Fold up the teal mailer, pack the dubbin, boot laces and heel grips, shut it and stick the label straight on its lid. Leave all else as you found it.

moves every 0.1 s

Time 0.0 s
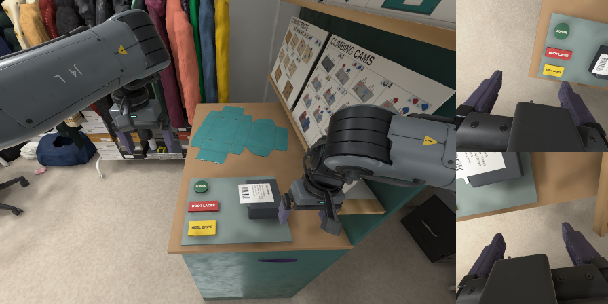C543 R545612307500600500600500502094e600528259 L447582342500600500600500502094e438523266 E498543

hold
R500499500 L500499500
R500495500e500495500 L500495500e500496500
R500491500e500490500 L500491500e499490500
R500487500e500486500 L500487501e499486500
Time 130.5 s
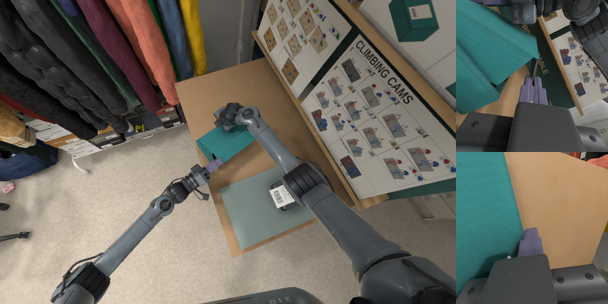C569 R487698365472589536445455570000e550626275 L491685313578500562539421452002e404642212 E491569

L504491495479500483500e500501492
L502495497488500490500e500501495
L500498498495500496500
L500499499499500499523
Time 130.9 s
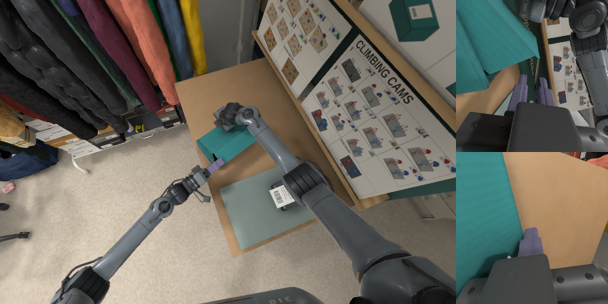C569 R487697365472589536445455570000e550626275 L492682311578500562523407471026e404642209 E491569

L492498493500500503500
L479496482498500509490
L479494480496500517500
L493491489495500524492
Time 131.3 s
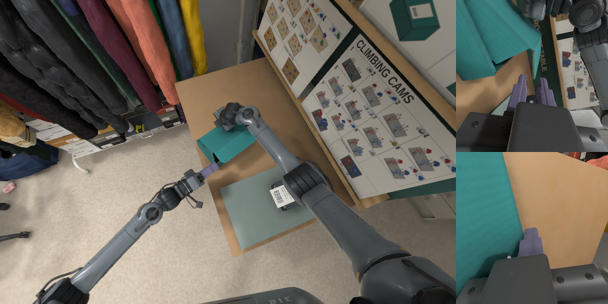C569 R486697365472589535445455570000e550626275 L485680305577513562536411474020e394638204 E491569

L505489498495499528500
L508488501494499529496
L507488501493499529500
L507488502494499530494
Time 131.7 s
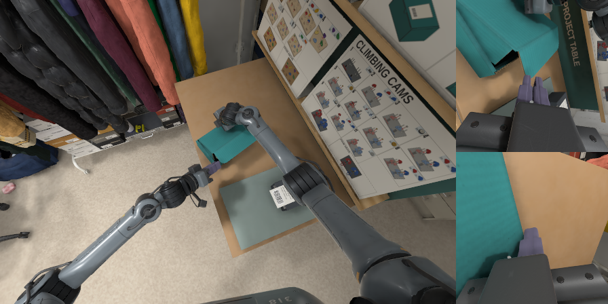C569 R487697365472589536445455570000e550626275 L488674305560553560575436482000e390634209 E491569

R500500500 L511490505496497530500e517503538
L516492511498495529500e530508542
L523495518503493525500e534504548
L529500523507491520500e531492557
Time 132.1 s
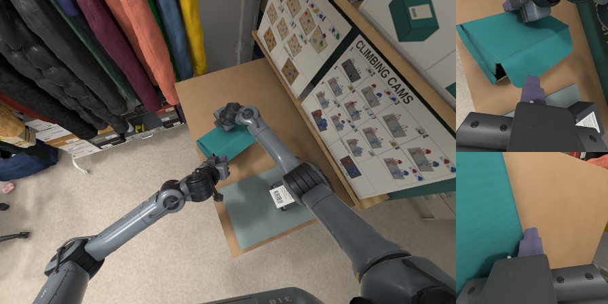C569 R487697365472589536445455570000e550626275 L497671311530570565595470489000e400636227 E491569

L530505524509490517500e533480568
L531507526511489516500
L532507528513489516500
L527508526512491513500
